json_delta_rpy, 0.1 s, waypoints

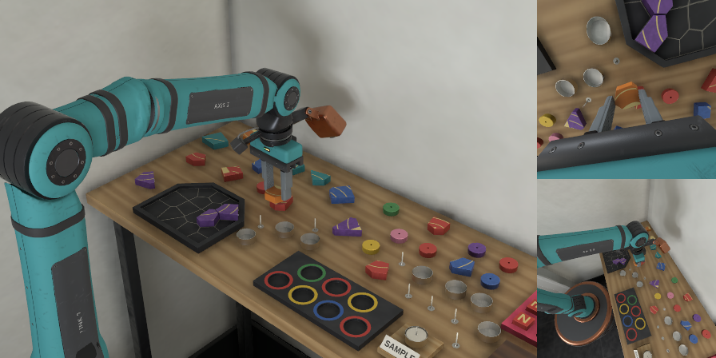R 618 36 64, 0 -1 -100, 8 100 -1, 42. Camera -423 -929 992, 61 58 -54, 67 -74 -3

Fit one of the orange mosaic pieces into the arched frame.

{"arm": {"position": {"x": -20.7, "y": 30.6, "z": 0.0}, "rotation": {"roll": 0.5, "pitch": 0.1, "yaw": 23.5}, "grip": 0.29}}
